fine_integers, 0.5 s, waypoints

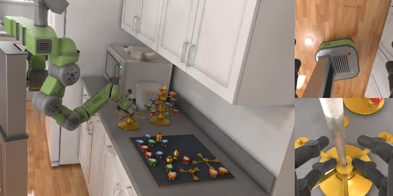R 584 -65 101, 73 18 -65, 23 -97 -2, 38, tips 18 -27 146, 18 26 146, -18 19 145, -18 -19 145. L 164 533 35, 0 0 -100, 98 -21 0, 126, tips 18 74 147, 18 -74 147, -18 -74 147, -18 74 147. Base. Camera -496 -1610 893, 57 74 -35, 81 -57 13
58367,-6453,10073,-27443,-3014,-12508,3776,1842,-2731,14620,1842,2644,14636,-1842,1910,14512,-1842,-1863,14506,16382,53303,3484,24399,19786,-9,12610,1842,7400,14658,1842,-7407,14654,-1842,-7407,14654,-1842,7407,14654,0,0,0

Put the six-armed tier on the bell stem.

58302,-6507,9610,-27449,-3018,-12503,3813,1842,-2746,14623,1842,2626,14670,-1842,2913,14412,-1842,-2759,14400,16352,53291,3493,24395,19781,8,12610,1842,7400,14657,1842,-7408,14654,-1842,-7407,14654,-1842,7408,14653,4,2,0
